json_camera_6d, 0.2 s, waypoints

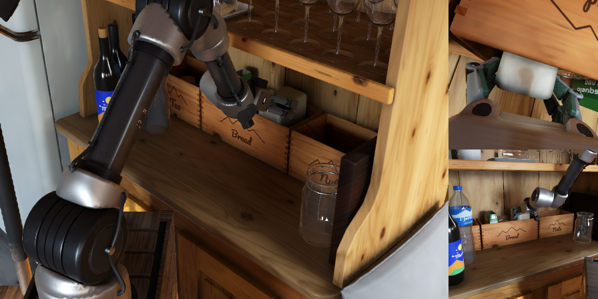R 144 -124 1589, 62 10 78, -71 -36 61, 90. Camera 868, 0 -86 -51
{"arm": {"position": [0.144, -0.124, 1.589], "rotation": [-0.340, 0.928, 0.151, -0.707, -0.358, 0.610], "gripper": 0.090}}

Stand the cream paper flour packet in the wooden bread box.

{"arm": {"position": [0.136, -0.126, 1.578], "rotation": [-0.341, 0.926, 0.163, -0.705, -0.366, 0.607], "gripper": 0.090}}
